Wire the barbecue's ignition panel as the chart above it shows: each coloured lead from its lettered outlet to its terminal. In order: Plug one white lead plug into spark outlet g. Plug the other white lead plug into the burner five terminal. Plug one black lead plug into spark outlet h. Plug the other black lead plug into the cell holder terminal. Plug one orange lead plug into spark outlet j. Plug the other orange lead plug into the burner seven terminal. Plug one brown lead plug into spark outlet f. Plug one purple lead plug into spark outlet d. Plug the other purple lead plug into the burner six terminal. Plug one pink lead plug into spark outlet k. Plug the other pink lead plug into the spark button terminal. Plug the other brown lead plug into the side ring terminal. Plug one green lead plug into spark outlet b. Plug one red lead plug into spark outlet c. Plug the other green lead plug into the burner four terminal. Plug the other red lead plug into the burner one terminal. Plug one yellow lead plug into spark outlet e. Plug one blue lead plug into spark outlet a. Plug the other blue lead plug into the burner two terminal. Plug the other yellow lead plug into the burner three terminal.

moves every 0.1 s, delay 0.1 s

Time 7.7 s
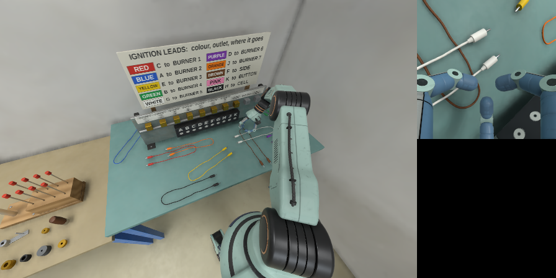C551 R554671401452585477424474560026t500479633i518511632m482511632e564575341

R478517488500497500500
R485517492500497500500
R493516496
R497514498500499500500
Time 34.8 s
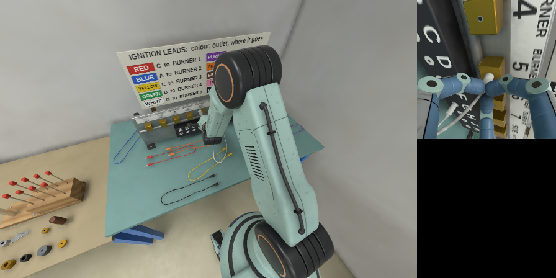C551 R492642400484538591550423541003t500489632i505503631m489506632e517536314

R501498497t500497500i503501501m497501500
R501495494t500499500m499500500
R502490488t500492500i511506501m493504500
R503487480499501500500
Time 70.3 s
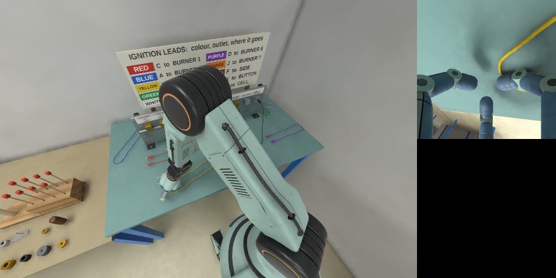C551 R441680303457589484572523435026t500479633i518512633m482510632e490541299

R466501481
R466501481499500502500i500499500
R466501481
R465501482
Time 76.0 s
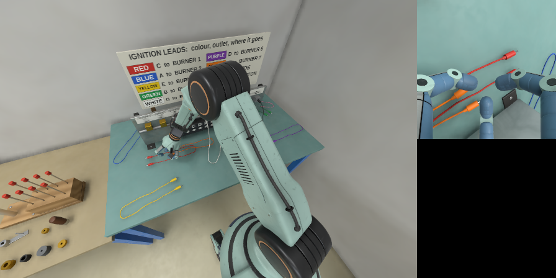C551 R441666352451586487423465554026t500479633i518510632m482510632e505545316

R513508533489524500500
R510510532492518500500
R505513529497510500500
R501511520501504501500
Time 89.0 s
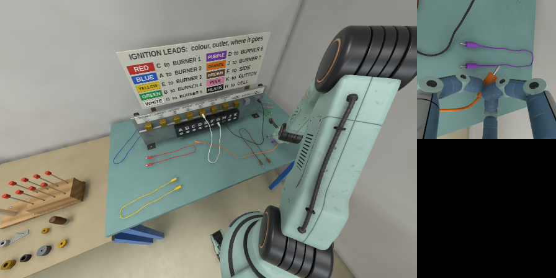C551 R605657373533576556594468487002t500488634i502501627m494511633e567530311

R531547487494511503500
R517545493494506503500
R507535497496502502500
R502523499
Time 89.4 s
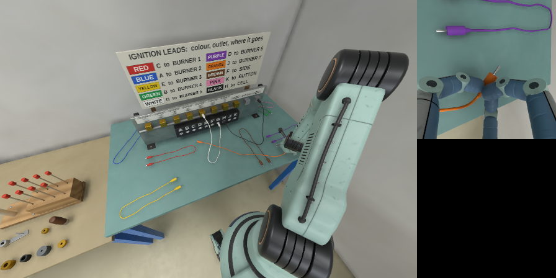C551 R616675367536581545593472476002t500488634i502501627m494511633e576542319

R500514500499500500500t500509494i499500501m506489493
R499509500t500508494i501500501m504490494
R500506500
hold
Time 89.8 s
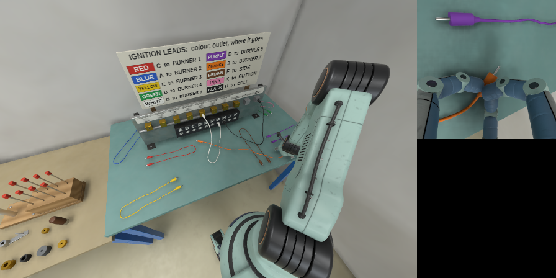C551 R617681367536582544593471477002t500488634i502501627m494511633e577546322

hold
hold
hold
hold
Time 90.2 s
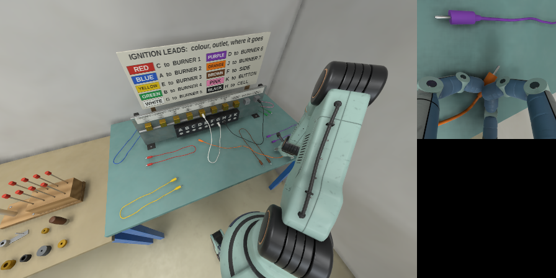C551 R617682367536582544593471477002t500488634i502501627m494511633e578546322

hold
hold
hold
R509497501500506500500
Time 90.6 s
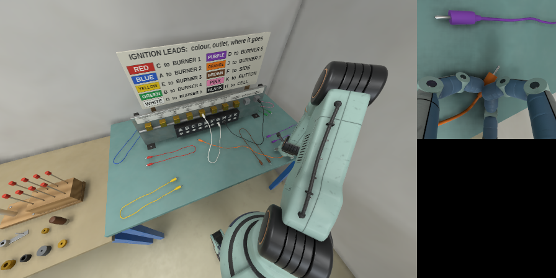C551 R617682367536582544593471477002t500488634i502501627m494511633e577546322

R518493502500512500500
R524492504500514500500
R527494505500514500500
R530497506500514500500
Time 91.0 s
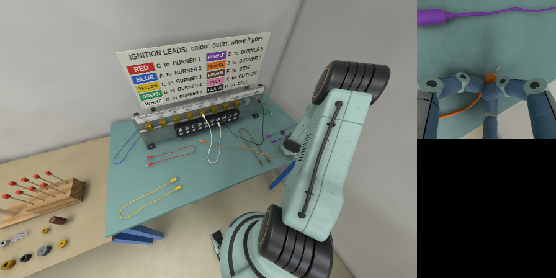C551 R625679368543582538588471462002t500488634i502501627m494511633e579546321

R532499508500514500500
R533500509500514500500
R533501509500514499500
R533500510500514499500i500500501m505489493
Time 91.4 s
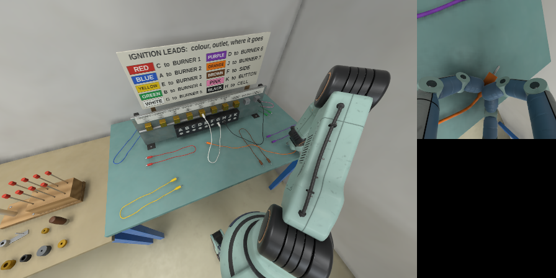C551 R639679371550582528578472444002t500488634i502501627m494511633e583551323

R532501511500514500500
R530502511501514500500t500508495i500500502
R527504510501514500500
R524505510500514500500t500508494i500500501
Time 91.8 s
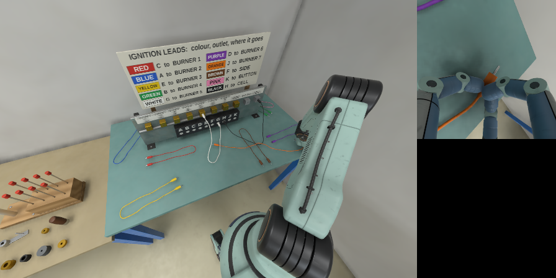C551 R653680375555582517565472429002t500488634i502501627m494511633e587558325

R521506508500513500500
R512504505500508500500
hold
R500499500500500499500
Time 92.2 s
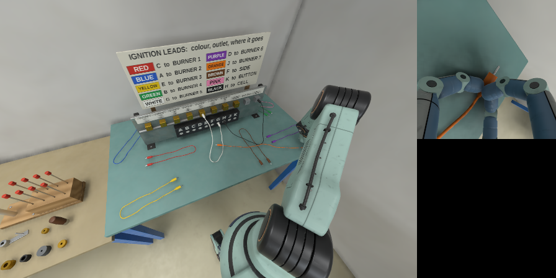C551 R660682378556582508553472420002t500487634i502501627m494511633e590564327

hold
hold
R501489497500501500500
R502476493500503500500
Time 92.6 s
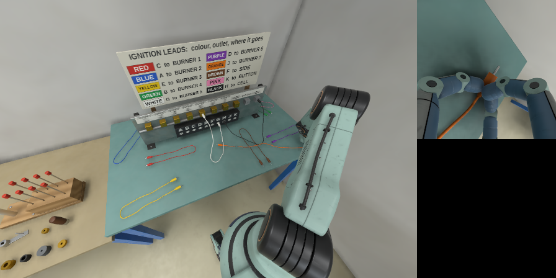C551 R660681378557582508553471420002t500487634i502501627m494511633e589563326

R503468490500504500500
R504465488500504500500
R505463486500504500500
R506462483500504500500t500508495
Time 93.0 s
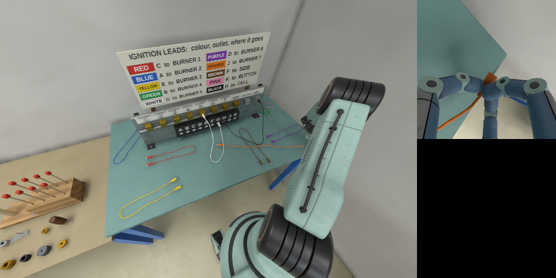C551 R662667373557582506549471418002t500487634i502501627m494511633e587552321

R507462481500504500500t500508494
R507462480500504500500t500508495
R506466481499504500500t500508494
R506468481499505500500
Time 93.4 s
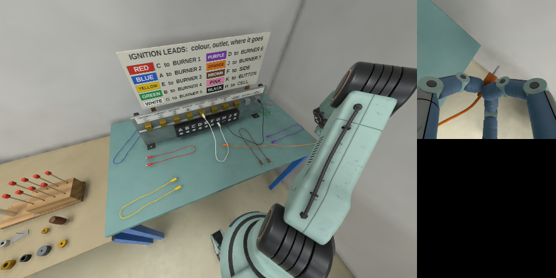C551 R664651365558582503544472415002t500488635i502501627m494511633e585541313

R506472483500504500500t500508495
R505477485500504500500
R503486491
hold
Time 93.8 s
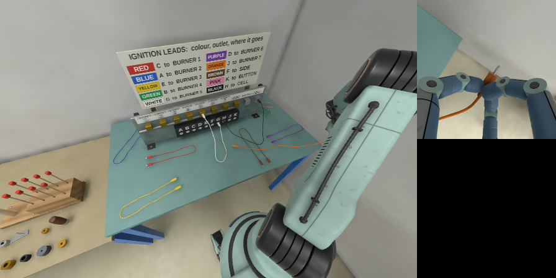C551 R667639358558582499539472412002t500488635i502501627m494511633e583535308

hold
R500501500
hold
hold
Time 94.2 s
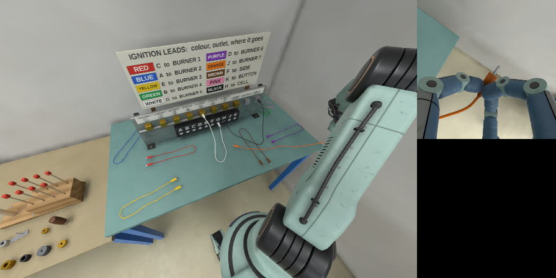C551 R667639358558582499539471412002t500488635i502501627m494511633e583535308

hold
R501500499
hold
hold
hold
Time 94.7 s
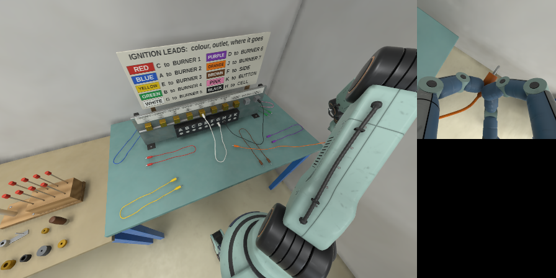C551 R667639357558582499539471412002t500488635i502501627m494511633e583535308

R496508510500501500500
R491516520500502500500
R489523526500502500500
R488527527500502500500
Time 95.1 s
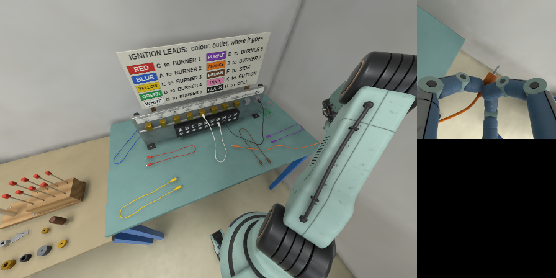C551 R664645364557582497537471412002t500488635i502501627m494511633e584540313

R488532527500502500500
R489535527500502500500
R490538523500502500500
R492541519501502500500t500508494
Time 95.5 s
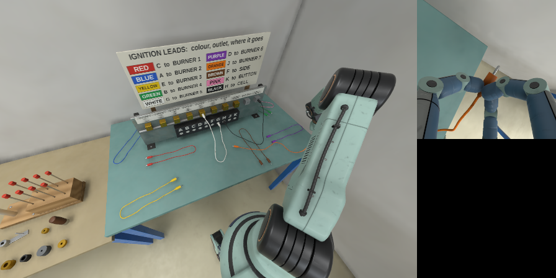C551 R659660375557582495534471410002t500488635i502501627m494511633e585553323

R494541513501502500500
R497539508500502500500m505488492
R498536504500502500500t500508495m504489494
R499531501501502500500
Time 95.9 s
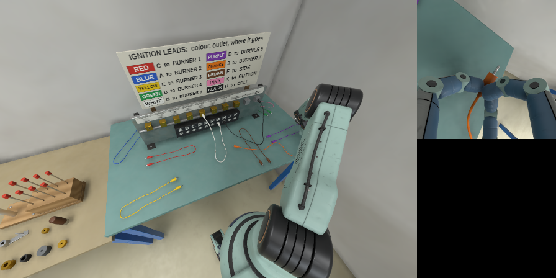C551 R657677379557582492530471409002t500487635i502501627m494511633e586567330

R500518500
Rm504489493
hold
hold
Rt500506496m504492495
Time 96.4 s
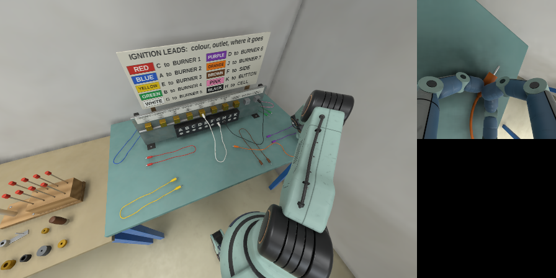C551 R657682379557582493530471409002t500487635i502501627m494511633e587570331

Rt500502499m501497499
R500500500t500499500i501501500m499501500
Rt500496500i503502500m497502500
Rt500495500i505503501m495502500
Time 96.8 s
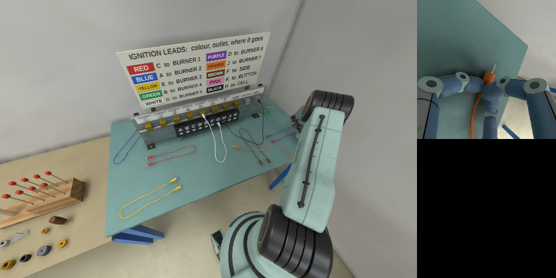C551 R657682379557582493530471409004t500486635i503502627m493512633e587570331

Rt500495499i509505504m492500500
Ri509505504m493498499
Rt500499499i508504504
Rt500500499i505503503m497498500
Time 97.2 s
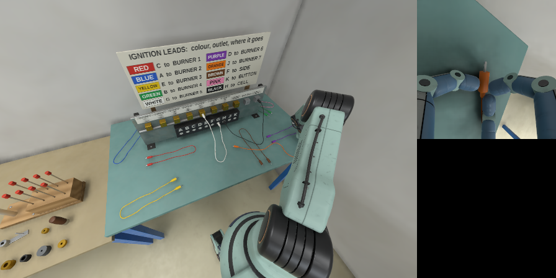C551 R657682379557582493530471409017t500481634i513507631m486511632e587570331

Rm498498500
Rt500499499i503502501m497499500
Rm497499500
R500499500t500498500i503502500m495501501
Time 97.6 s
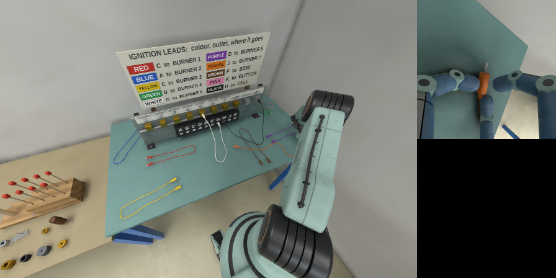C551 R657682379557582493530471409021t500481633i516509633m484509632e587570331

R500496500t500498500m495501501
R500492500
R500485500m499501500
R498479498499499500500m501500500
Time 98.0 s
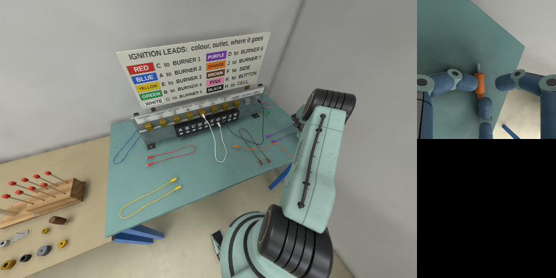C551 R657678379557582493530471409027t500479633i518510632m480510633e586567330

R490477489496494501500m502500500
R481480481494487502500
R475486483493481502500
R472491488492476503500
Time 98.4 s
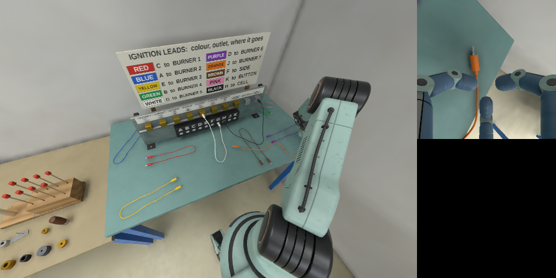C551 R650670374556583497546466418026t500479633i518511633m482510633e582554326

R472494493493475503500
R471495495494474503500
R469495496494474503500
R469496496494474503500
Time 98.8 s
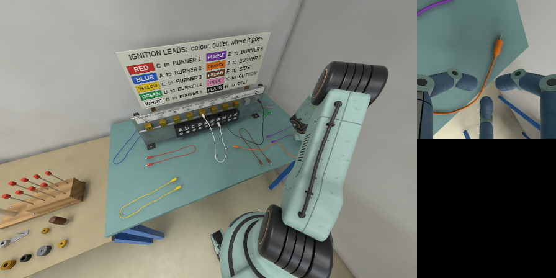C551 R637667372551585510575462446026t500479633i518511633m482510633e576544321

R470497497495474503500
R469497497496473504500
R469497497497474504500
R469497498497474503500
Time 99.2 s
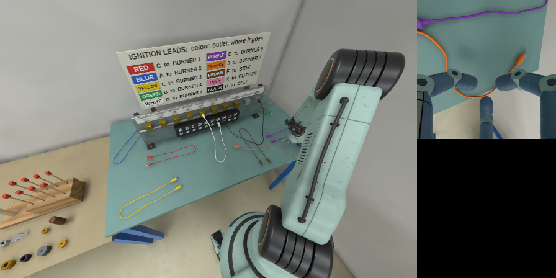C551 R624665371540588524591463482026t500479633i518511633m482510633e572537316

R468498498497473503500
R467498498498473504500
R467499498498473504500
R468499499499473504500
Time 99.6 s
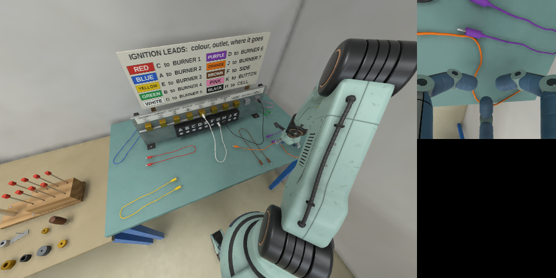C551 R609664371525591534592467521026t500479633i518511633m482510633e569532312

R468500499499473504500
R468500499500473504500
R468500500500473504500
R469500500500474504500
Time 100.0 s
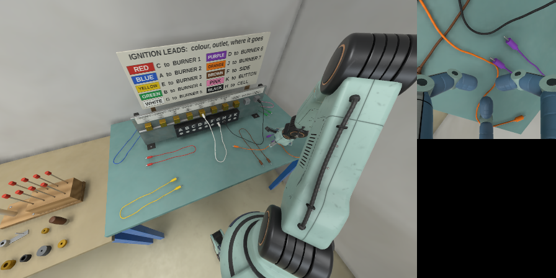C551 R594664371505592539578472556026t500479633i518511633m482510633e568530310

R469501500501473504500
R469501500501473504500
R469501501501473504500
R469501502501473504500
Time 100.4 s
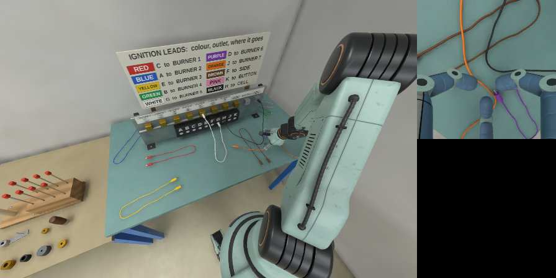C551 R580664371484591538551475582026t500479633i518511633m482510633e567530311

R470502502502473505500
R470503501502473505500
R471503502502474505500
R471505502502474505500
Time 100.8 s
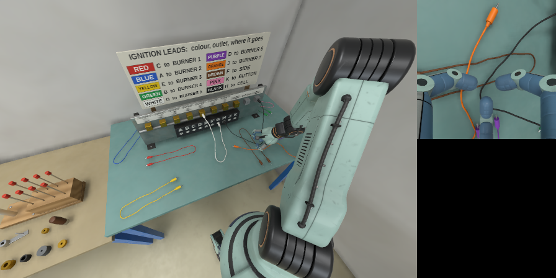C551 R566665371464588530516475595026t500479633i518511633m482510633e567534315

R471507502502473505500
R473509502502474504500
R478513502500482503500
R482516501499490503500
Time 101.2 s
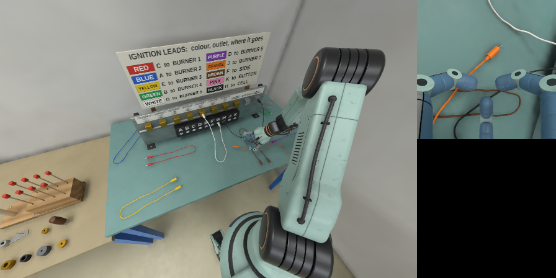C551 R554669372451586516484473595026t500479633i518511633m482510633e566540321

R490511501499496502500
R497504500
hold
hold
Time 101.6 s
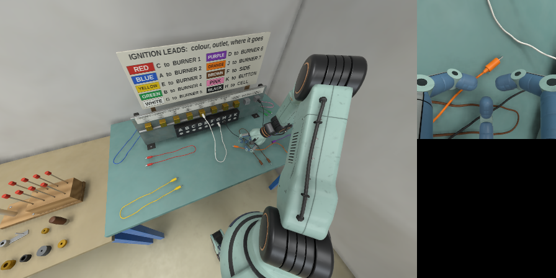C551 R552672372449585513480473594026t500479633i518511633m482510633e566543324

hold
hold
R500500501
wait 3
R487506504500498500500
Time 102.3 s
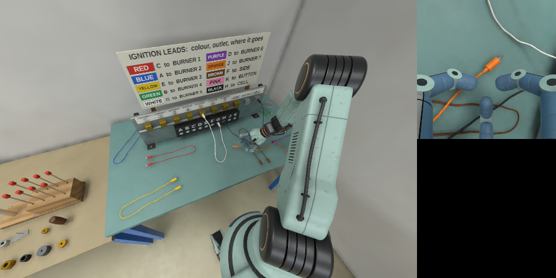C551 R552672372449585513481473594026t500479633i518511633m482510633e566543324

R476512507500496500500
R476515507500495500500
R483515504500495500500
R491514502
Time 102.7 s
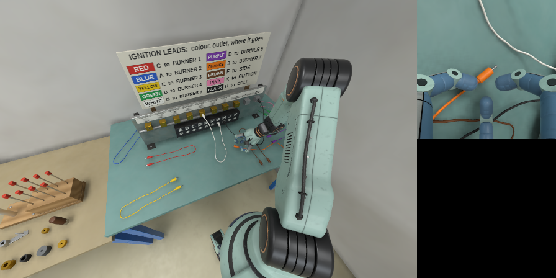C551 R544677374448585510475474593026t500479633i518511633m482510633e561548328

R496512501
R498510500
R499507500m501500500
R500504501t500503499i497498498m504498498
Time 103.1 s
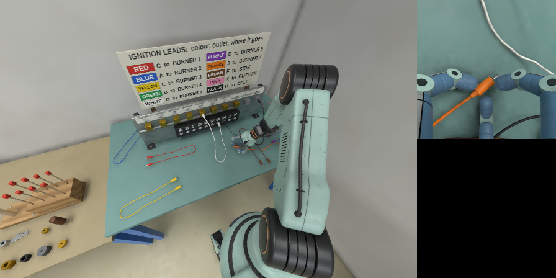C551 R542682374448585509474474593026t500479633i518511633m482510633e561551331

R500503500t500505500i496498500m504498500
R500503500m504498500
R500503501t500504501i497498501m503498501
Rt500504500i496498500m504498500
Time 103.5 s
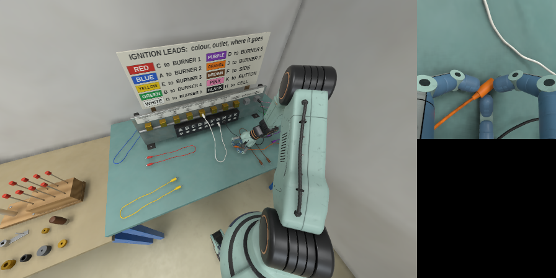C551 R542682374448585509474474593017t500483632i515509632m486508632e561551331

Rt500504500i496497500m504498500
R500500501t500499500i499499500m501499500
R500497500t500501498i496497497m504497496
R499493500t500502498i496497497
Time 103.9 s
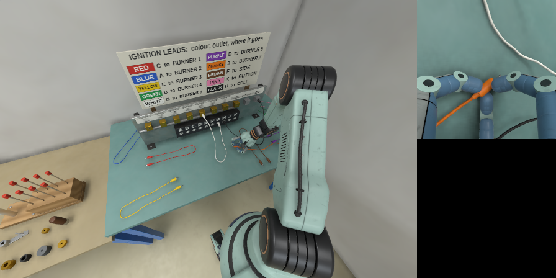C551 R542682375448585509474474593014t500485633i513508633m488507633e561551331

R500489500t500505498i495497497m505497496
R500486500
R500484500t500505498m506495497
R500483500t500505497i498499499m506494496
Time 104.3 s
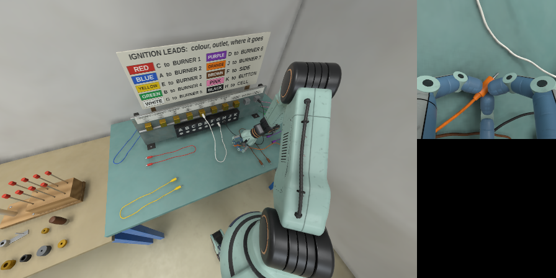C551 R542677375448585509474474593009t500486632i509505630m489508632e560547328

R500483500
R500490500m505493495
R500497500
R500500500
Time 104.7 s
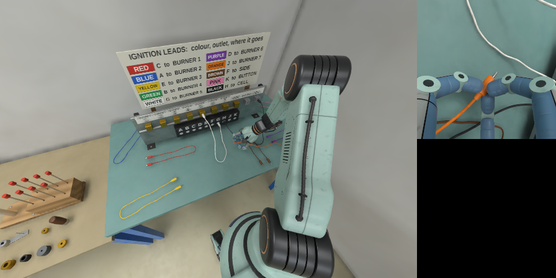C551 R542672375448585509474474593008t500486632i508505629m490508633e560544326

Ri500500501
R500499500
R500491501501504501500m505492494
R501483502502509501500
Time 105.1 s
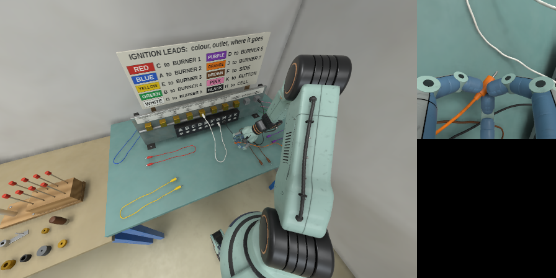C551 R542670375448584511476473593008t500486632i508505630m490508633e560542324

R502483504502516503500
R501486508502523505500
R502491511501527505500
R502494512500527505500t500506496i501501502m505491494
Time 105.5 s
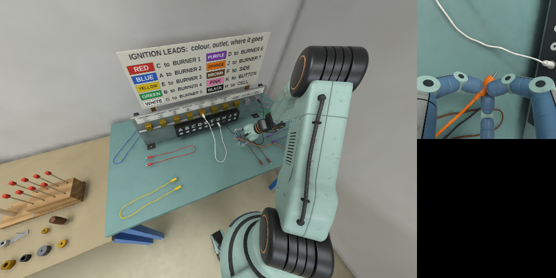C551 R542664379450581529508470595008t500486632i508504630m489508633e559537320

R501498513500527505500
R501499516500527505500
R500501517499526505500t500507495i499500500m506490493
R500503519499525505500i498499499m507489492
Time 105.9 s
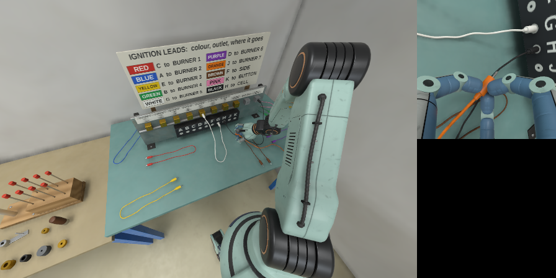C551 R543663386459578547546474585009t500486632i509505631m489507633e556536319

R499504523500525505500t500508494i497498498m507489491
R497505528500523504500i498498499
R493507537502519504500
R490509544504515504500i499499500
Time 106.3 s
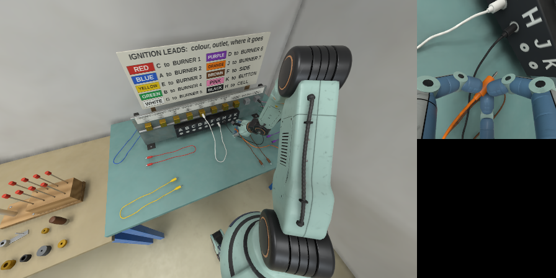C551 R542666398472576558573478564008t500486632i508505630m489507633e551540324

R489507542504508502500
R490505532504501500500
R494502518504499500500
hold
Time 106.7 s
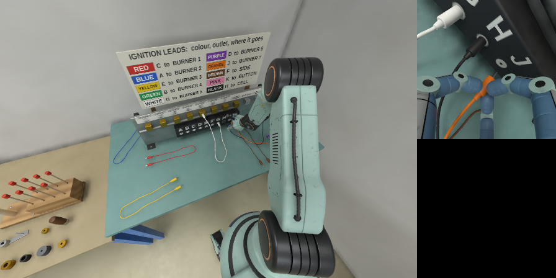C551 R539669412474573564578476558008t500486632i508505630m489507633e549547329

R500499501t500507495i501500501m506490492
Rt500506496i503501502m505492494
R500500500500499500500
R498499501500498501500t500507495
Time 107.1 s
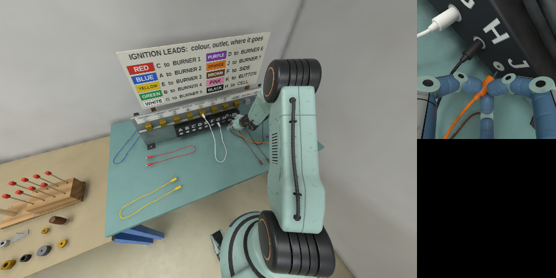C551 R538668412474572564577476559009t500486632i510505631m489507633e549547329

R497498502499496503500i501500501
Rt500505496m504493495
R499500501t500506496i499500500m505493495
R498500502i499499499m505492494
